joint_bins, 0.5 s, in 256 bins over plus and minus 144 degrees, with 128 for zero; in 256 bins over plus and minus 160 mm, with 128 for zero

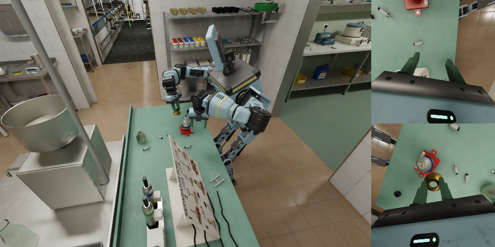R joints 128 6 -85 72 111 -92 121, 503 52 182, -15 19 -97, 79 61 0, 29. L joints 152 59 -109 115 -64 91 -61, 424 276 191, -4 -8 -100, -91 42 0, 66. Torso joints 408. Base. Camera 728 1057 875, -21 -75 -62, -96 29 -2

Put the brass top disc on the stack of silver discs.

128 126 129 134 129 128 123 0 130 133 127 127 126 132 123 152 128 128 128 128
